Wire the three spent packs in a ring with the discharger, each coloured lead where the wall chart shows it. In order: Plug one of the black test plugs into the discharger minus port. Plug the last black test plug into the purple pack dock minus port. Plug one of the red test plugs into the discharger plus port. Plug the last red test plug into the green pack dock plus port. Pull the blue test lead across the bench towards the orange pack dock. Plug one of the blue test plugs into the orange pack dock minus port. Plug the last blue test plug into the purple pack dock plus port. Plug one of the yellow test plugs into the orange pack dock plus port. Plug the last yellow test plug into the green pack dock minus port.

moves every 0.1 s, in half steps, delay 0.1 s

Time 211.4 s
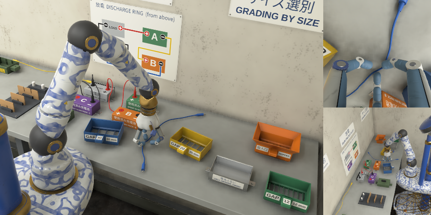C532 R496708508500600500403500526024t500480632i517510633m483510633e446588478

R498438490499534498500
R500456483499552498500
R500482478497564500500
R499498474497572500500
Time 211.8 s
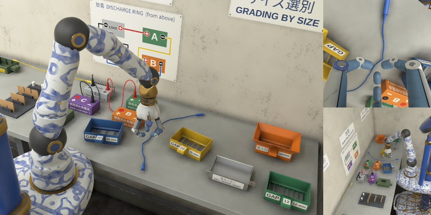C532 R496696505501600500412501547023t500481632i516509633m483510633e438584472

R497502475498572497500
R500502476498572497500
R499502474498572497500
R499502474499572496500
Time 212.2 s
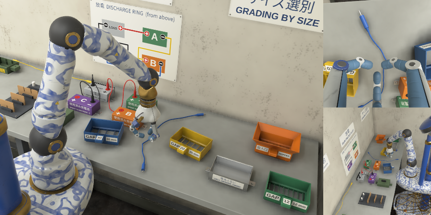C532 R496695499502600497449503586023t500481632i516509633m483509633e436583471

R497502475499572496500
R498502477499572496500
R500502476499570496500
R499500474501572494500
